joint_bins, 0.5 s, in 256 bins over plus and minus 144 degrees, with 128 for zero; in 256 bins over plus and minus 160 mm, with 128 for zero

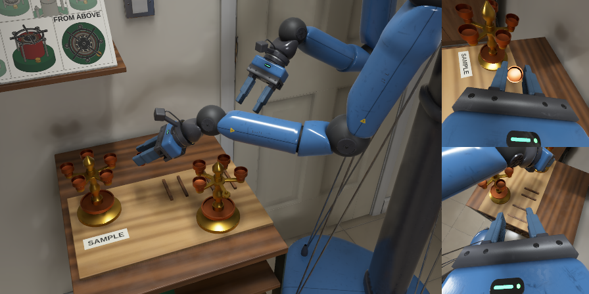R joints -27 -15 135 14 -77 149, 396 8 249, 48 52 -71, 83 -54 17, 45. L joints -11 9 85 -14 -37 -160, 672 129 151, 84 -2 -54, 0 -100 4, 33. Torso joints 776. Base. Camera 391 1034 845, 6 -81 -59, -100 -8 0

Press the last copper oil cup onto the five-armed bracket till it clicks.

128 128 128 128 128 128 122 130 117 150 129 120 127 0 128 128 128 128
